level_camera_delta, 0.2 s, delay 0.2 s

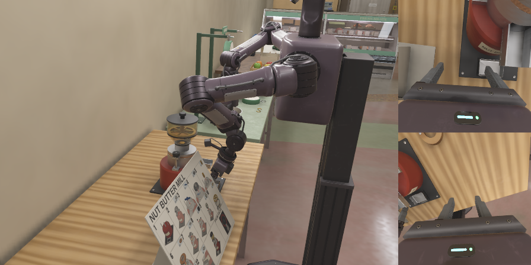R 149 557 1562, 0 100 0, 50 0 87, 48. L 65 689 1218, -42 90 12, 26 0 96, 98. Base. Camera 780, 1 37 93, 100 -3 0

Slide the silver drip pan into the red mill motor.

R501501502500500500500 L500500500500500500500 B500500500
